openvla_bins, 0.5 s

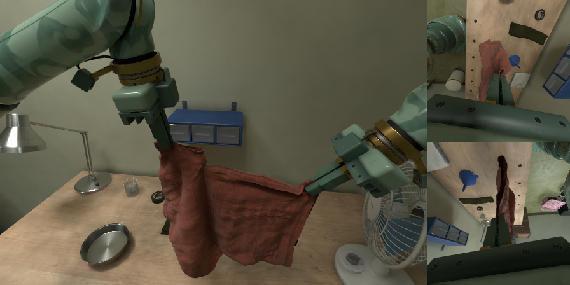R 190 83 357, -55 61 57, -15 60 -78, 3. L -92 -3 359, 13 78 61, 13 -62 77, 3. Base. Head 8 27. Camera 1523, 0 -89 -46

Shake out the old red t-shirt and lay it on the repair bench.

128 128 128 128 128 128 12 128 128 128 128 128 128 14 128 128 128 117 162
